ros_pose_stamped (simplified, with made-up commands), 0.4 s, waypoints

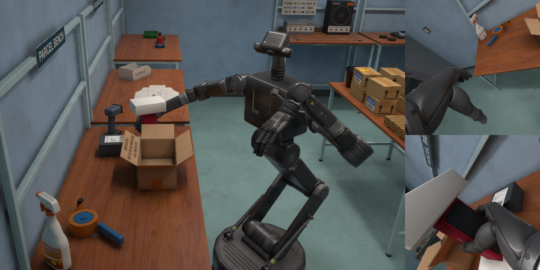R 443 -470 140, 18 98 1, 98 -18 2, 68, tips 16 2 124, 21 85 126, 4 85 125, -12 85 122, -27 87 109. L 376 358 349, 0 0 -100, -100 0 0, 96, tips 15 12 123, 21 -106 124, 4 -106 125, -13 -107 122, -28 -104 102. Base. Camera 1333 1306 1012, -52 -74 -42, -83 56 3
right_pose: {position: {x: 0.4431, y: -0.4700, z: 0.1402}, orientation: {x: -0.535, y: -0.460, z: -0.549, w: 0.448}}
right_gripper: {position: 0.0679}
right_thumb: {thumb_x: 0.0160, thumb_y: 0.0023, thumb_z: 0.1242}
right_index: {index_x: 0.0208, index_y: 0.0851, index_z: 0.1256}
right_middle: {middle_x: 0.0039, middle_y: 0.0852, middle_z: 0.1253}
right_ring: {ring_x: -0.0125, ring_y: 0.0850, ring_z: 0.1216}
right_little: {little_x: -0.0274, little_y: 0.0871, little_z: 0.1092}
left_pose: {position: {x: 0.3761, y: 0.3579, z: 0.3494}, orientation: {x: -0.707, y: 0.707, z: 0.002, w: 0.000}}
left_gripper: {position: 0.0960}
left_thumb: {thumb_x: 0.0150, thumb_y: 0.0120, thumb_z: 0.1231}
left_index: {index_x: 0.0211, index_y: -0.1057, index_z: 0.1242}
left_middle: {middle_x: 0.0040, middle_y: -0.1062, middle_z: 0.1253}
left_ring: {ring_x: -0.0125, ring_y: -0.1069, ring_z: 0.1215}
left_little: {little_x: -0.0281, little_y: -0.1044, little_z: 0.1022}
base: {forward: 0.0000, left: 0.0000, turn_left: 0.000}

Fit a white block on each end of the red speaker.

right_pose: {position: {x: 0.4417, y: -0.4695, z: 0.1287}, orientation: {x: -0.536, y: -0.459, z: -0.548, w: 0.449}}
right_gripper: {position: 0.0535}
right_thumb: {thumb_x: 0.0173, thumb_y: 0.0461, thumb_z: 0.1171}
right_index: {index_x: 0.0210, index_y: 0.0637, index_z: 0.1233}
right_middle: {middle_x: 0.0040, middle_y: 0.0751, middle_z: 0.1235}
right_ring: {ring_x: -0.0118, ring_y: 0.0798, ring_z: 0.1209}
right_little: {little_x: -0.0284, little_y: 0.0841, little_z: 0.1102}
left_pose: {position: {x: 0.3747, y: 0.3594, z: 0.3494}, orientation: {x: -0.707, y: 0.707, z: 0.001, w: 0.000}}
base: {forward: 0.0000, left: 0.0002, turn_left: 0.000}
